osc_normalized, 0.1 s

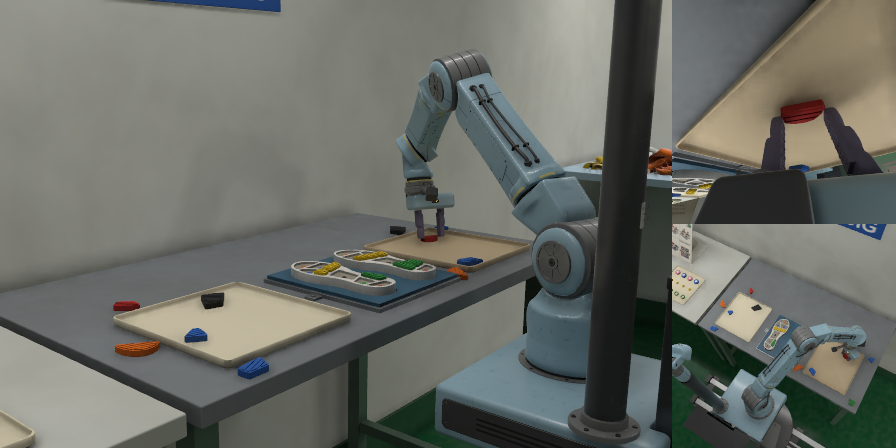R 534 -278 26, -18 9 -98, -47 -89 0, 40. Base. Camera -365 1087 382, 63 -75 -20, -76 -65 0

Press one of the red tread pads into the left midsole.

[-0.050, 0.072, 0.046, 0.001, 0.001, 0.039, 0.15, 0.000, 0.000, 0.000]
